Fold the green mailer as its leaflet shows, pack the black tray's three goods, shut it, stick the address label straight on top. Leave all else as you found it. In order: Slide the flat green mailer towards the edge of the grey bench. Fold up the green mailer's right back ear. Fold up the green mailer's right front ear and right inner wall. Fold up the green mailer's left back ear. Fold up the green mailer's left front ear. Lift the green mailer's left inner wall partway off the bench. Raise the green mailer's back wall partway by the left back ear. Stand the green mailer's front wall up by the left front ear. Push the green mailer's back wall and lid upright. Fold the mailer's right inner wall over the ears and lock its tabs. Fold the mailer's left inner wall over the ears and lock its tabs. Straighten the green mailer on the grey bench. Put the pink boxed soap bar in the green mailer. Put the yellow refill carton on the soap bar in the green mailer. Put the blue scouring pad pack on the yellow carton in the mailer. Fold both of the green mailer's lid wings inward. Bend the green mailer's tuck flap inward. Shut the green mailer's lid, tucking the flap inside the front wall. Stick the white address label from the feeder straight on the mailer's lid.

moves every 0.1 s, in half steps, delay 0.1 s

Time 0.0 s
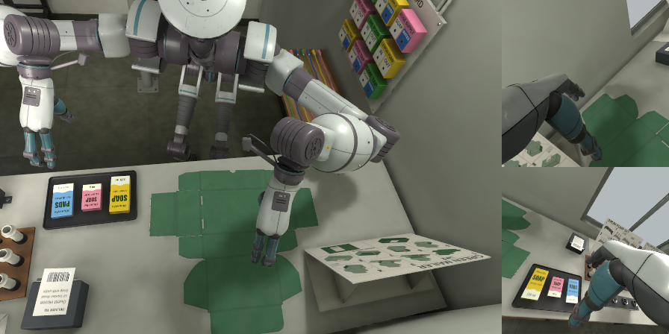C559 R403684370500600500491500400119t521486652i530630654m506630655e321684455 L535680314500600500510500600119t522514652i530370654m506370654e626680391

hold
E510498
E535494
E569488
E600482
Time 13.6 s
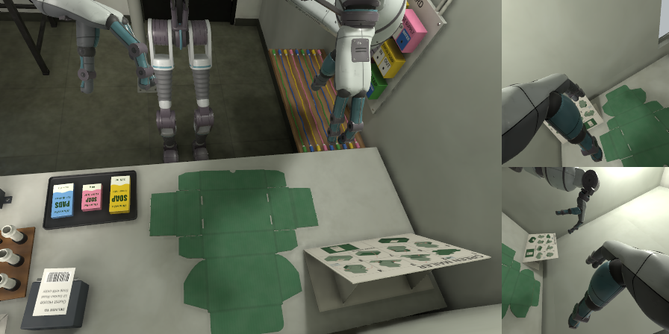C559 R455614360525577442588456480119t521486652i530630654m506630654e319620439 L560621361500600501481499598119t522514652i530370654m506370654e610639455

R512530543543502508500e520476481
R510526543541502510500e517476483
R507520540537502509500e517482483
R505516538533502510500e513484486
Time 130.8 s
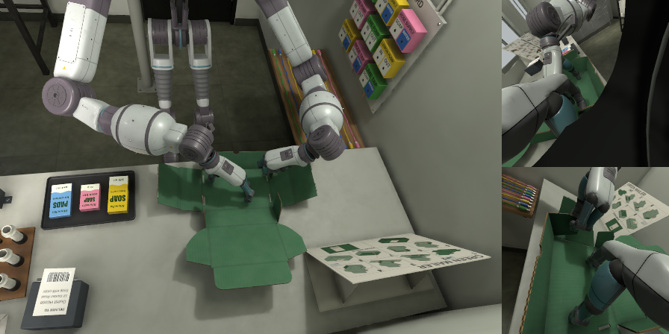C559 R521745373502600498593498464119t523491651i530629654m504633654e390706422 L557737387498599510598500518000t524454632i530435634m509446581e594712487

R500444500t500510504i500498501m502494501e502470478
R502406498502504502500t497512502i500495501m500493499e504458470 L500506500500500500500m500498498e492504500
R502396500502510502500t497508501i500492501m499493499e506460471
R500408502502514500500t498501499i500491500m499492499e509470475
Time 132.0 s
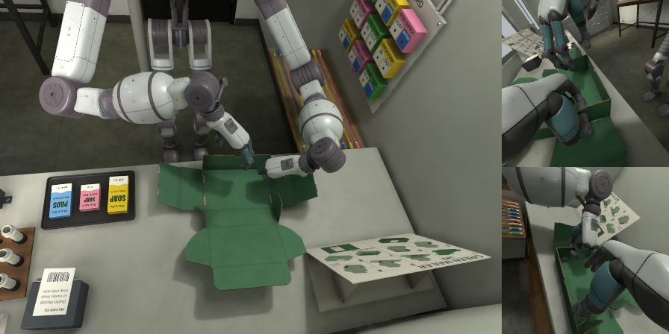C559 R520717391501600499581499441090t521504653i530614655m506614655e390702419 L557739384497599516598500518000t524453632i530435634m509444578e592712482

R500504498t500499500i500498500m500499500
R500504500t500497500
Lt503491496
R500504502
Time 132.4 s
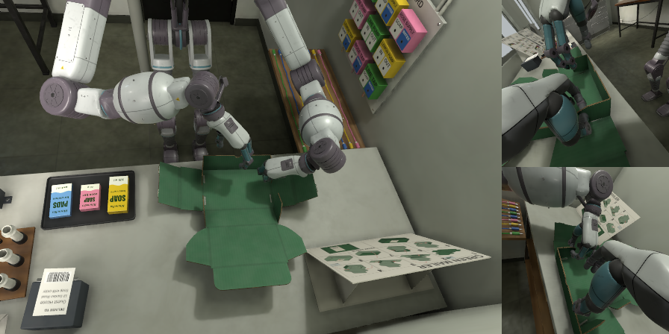C559 R520717391501600500581499441084t521507654i530611655m506612655e390702419 L557739384497599516598500518000t524453632i530435634m509444578e592712482

hold
R500504500
hold
hold
hold
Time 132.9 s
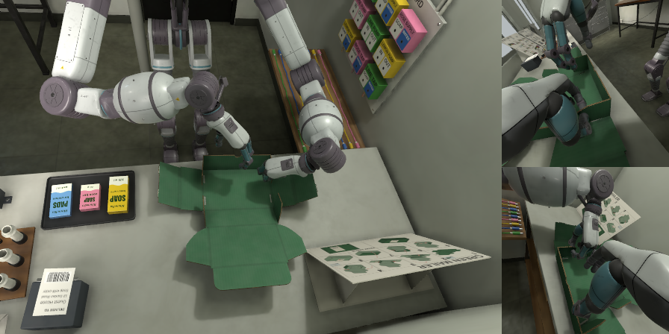C559 R520717392500600500581499441087t521504654i530612655m506612655e390703419 L557739384497599516598500518000t524453632i530435634m509444578e592712482

R509538496502506500500
R518574491502510500500e510526520
R514592492500508502500e503532525
R506586491e493528525
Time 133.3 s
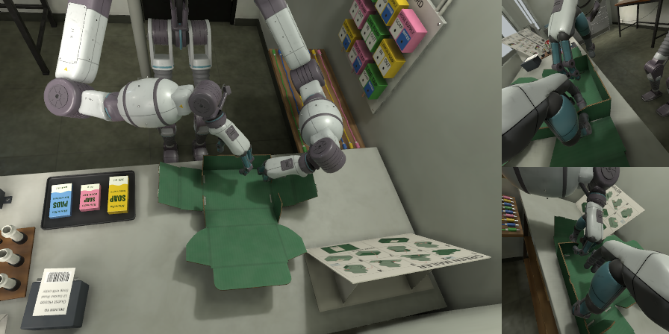C559 R522727391500600501578500437087t521504654i530612655m506612655e391706421 L557739384497599516598500518000t524453632i530435634m509444578e591712482

R501570492
R500542488
R500532488
R500532488 Lt502493497i500507497
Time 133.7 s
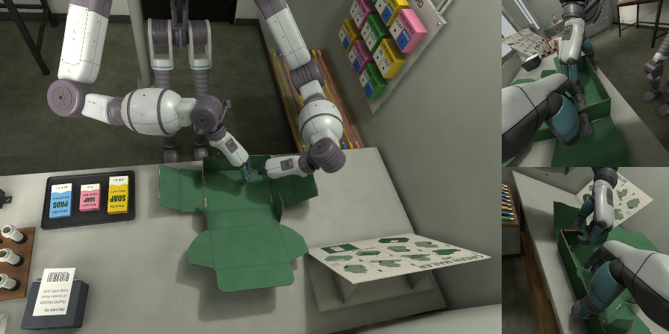C559 R522740389499600500577500436088t522504654i530612655m506612655e391710425 L557739384497599516598500518000t525453632i530435634m509444578e591712482

R502534490 Lt501498499i500502499
R501534494 L502504500t500501500i500499500
R500524500
Rt499501500 L502502500t500501500i500499500
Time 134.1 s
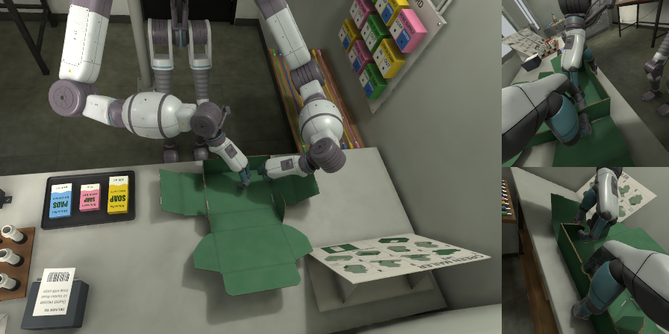C559 R522745387500600499577499436089t522502653i530612655m506612654e391712426 L557739384498599516598499518000t524455632i529434635m509444578e591711482

Rt499502500 L502500500i500499500
L505494497t500503500i500497500
L510480492t500508501i499490500m500501504e518480493
L515462485498500500500t500502500i499495500m500501507e532462492
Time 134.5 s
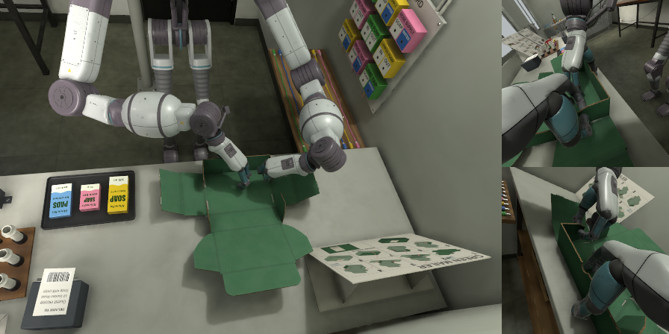C559 R522745387501600498577498436088t522503653i530612655m506612654e390712427 L557738384498599516598500518000t524457632i529432635m509444578e592711482

R498518498506498503500 L514444480484498497500t500503500i498495500m500500507e534468502
Ri500501500 L510436480474494497500t500504500i498495500m500500507
Rm501501502 L509452483484484501500t500509502i498491500m500500507
Rt498502500 L513476484499476506500t500511502i498490500m500501506
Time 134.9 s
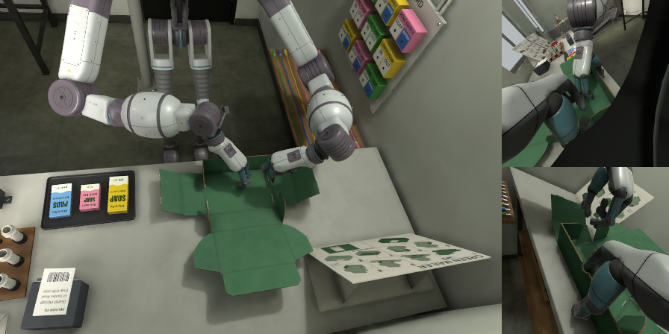C559 R522745387502600498577497436088t522503653i530612655m506612654e390713427 L560726380499600504598500522008t524462633i527423635m509445587e598705483

Rm501501502 L515496485510472512500t500511501i498489500
L517500485513468515500t499511503i498489500
L517502487514468513500t497511509i498489506m500500501
L517502487514468513500t496511514i497491510
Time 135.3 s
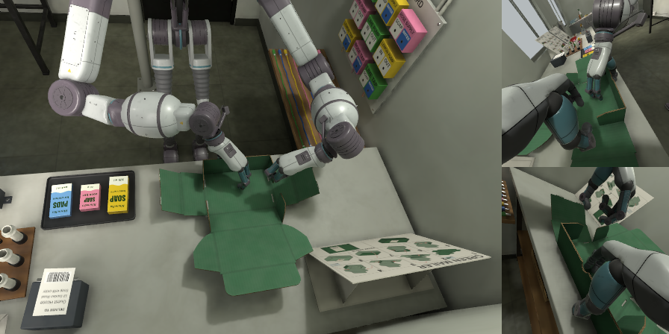C559 R522745387502600497577497436087t521504653i530613655m506611654e390713427 L563724377490599510590505543028t523476636i525409635m509446592e598706484

Rm500503502 L515502487514468513500t499509514i497490515
L517500487516468513500t502510510i498492514
L517502487516468513500t502509505i499490509
Rm500503501 L517502487514468513500t502510501i500490503
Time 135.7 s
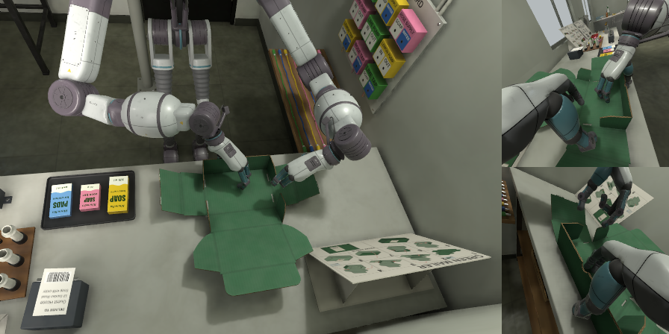C559 R522745387502600497577497436087t521504653i530613655m506611654e390713427 L565723376477596517577507564049t522490653i521395653m509446593e598707485

L516502489514468513500t501511500i500490500
Rt499500500 L516502489514468513500t501513500i500489500
Rt499500500 L517504487516468513500t498511500i500489500
Rt500499500m500504502 L516504489516468513500t498511498i501490499
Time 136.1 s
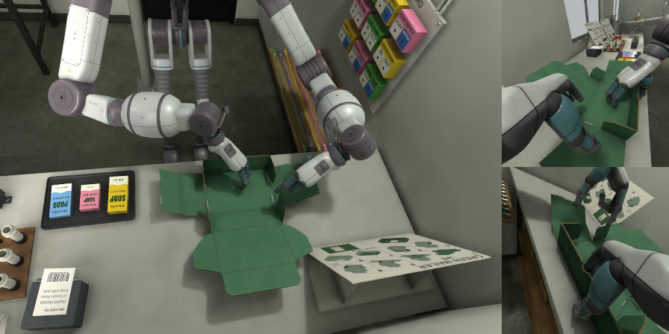C559 R522745387502600497577497436087t521504653i530613655m506612654e390713427 L568723374463591520558506581071t523505653i521381655m509446593e598709487

L516504489514466513500t499506499
L516502489514468511500
L514502488514468513500t500500501
R500518498t500501500 L516502489514468513500
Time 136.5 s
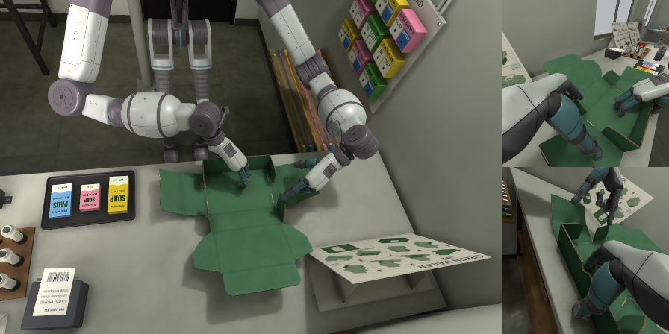C559 R522745387502600497577497436088t521503653i530613655m506612654e390713427 L571723372450584520537500593082t522513652i522375654m509446593e597711490

L516506491516468513500
Rm500505501 L516504489516468513500
L514504488514468513500
L514504490514468513500
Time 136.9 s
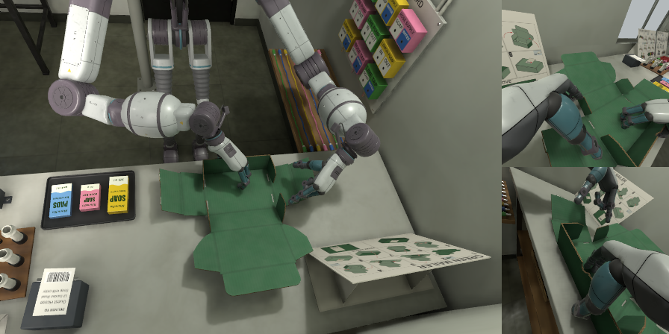C559 R522745387502600497577497436088t522504653i530613655m506611654e390713427 L573723370437576515513491599080t522511653i522376654m509446593e597712493

L516504491516468513500
Rt499500500 L516504491516468513500
Rm500505502 L514504490514468511500
Rm500506502 L514502492514470511500
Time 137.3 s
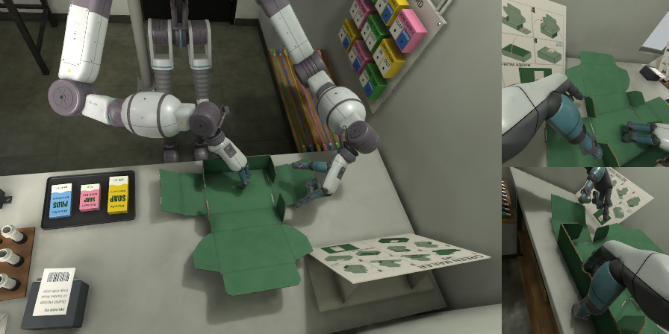C559 R522745387502600497577497436088t522504653i530613655m506612654e390713427 L576723368427568507491480598080t522511653i522376654m509446593e597714496

L509502494509480508500
hold
hold
hold
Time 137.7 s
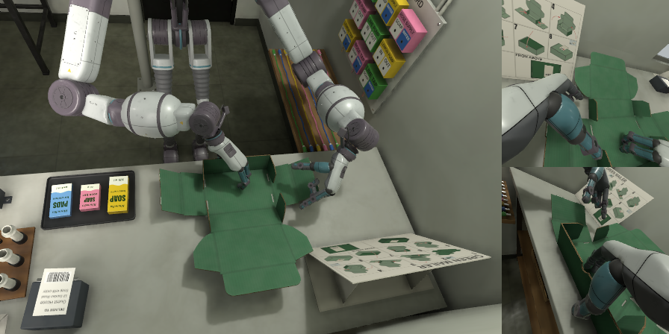C559 R522745387502600497577497436088t522503653i530613655m506612654e390713427 L577722367424565501480475595080t522511653i522376654m509446593e596715498

Rt498501500
Rm500507501
L500502498
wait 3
Lt500501500i500495499m500500501
Rt500501501m500507502 Lt500509497i502486495m499495515
Lt499520490i504479489m497467540
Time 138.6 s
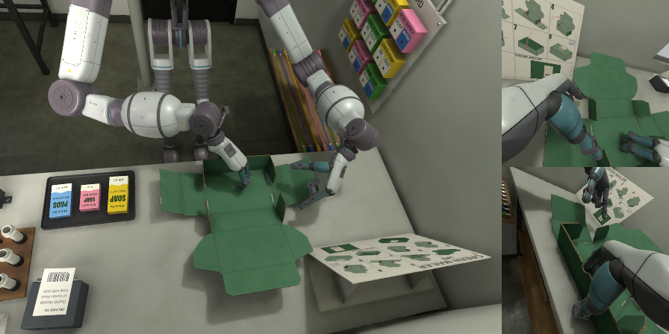C559 R522745387502600497577497436088t521504653i530613655m506612654e390713427 L577722367424565501480475595083t522512652i522373654m509446594e596715499

Lt502527482i507472480m497428542
Rt500501500 Lt501524481m498407522
Lt499515486m500428499
Rm501505501 Li502494494
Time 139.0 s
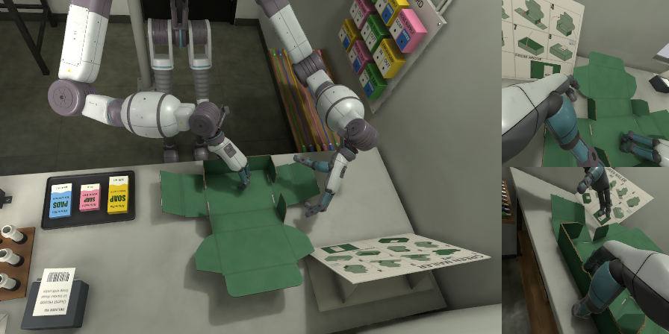C559 R522745387502600497577497436089t521504654i530613655m506614655e390713427 L577722367424565502480475595119t522540636i529344634m505363640e596715498

Rm501504501 Lm500487494
hold
R500516498509498504500t499501499 L506522481505496507500
R501514496515498505500 L515554454508490520500
